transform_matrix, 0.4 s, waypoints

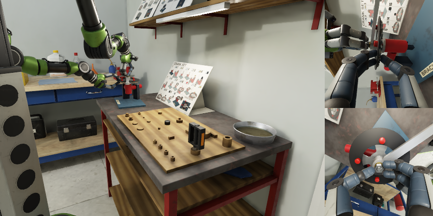R 670 -93 1032, 2 -1 -100, -100 9 -2, 15, tips 0 -17 129, 12 16 130, -12 16 130. L 623 -44 1005, 80 -59 -9, -7 5 -100, 4, tips 0 10 145, 12 -11 146, -12 -11 146. Base. Camera -504 -705 1223, 91 29 -30, 31 -95 1
right matrix: -0.091 -0.996 0.019 0.670 -0.996 0.091 -0.006 -0.093 0.005 -0.020 -1.000 1.032; gripper: 0.015; thumb: 0.000 -0.017 0.129; index: 0.012 0.016 0.130; middle: -0.012 0.016 0.130
left matrix: -0.597 -0.068 0.799 0.623 -0.802 0.053 -0.595 -0.044 -0.002 -0.996 -0.086 1.005; gripper: 0.004; thumb: 0.000 0.010 0.145; index: 0.012 -0.011 0.146; middle: -0.012 -0.011 0.146
base: 0.000 0.000 0.000

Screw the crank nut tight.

right matrix: -0.040 -0.999 0.030 0.671 -0.999 0.040 0.000 -0.092 -0.001 -0.030 -1.000 1.032; gripper: 0.016; thumb: 0.000 -0.017 0.130; middle: -0.012 0.017 0.131
left matrix: -0.597 -0.068 0.800 0.623 -0.803 0.053 -0.594 -0.044 -0.002 -0.996 -0.086 1.005; gripper: 0.000; thumb: 0.000 0.000 0.141; index: 0.012 -0.002 0.142; middle: -0.012 -0.003 0.142
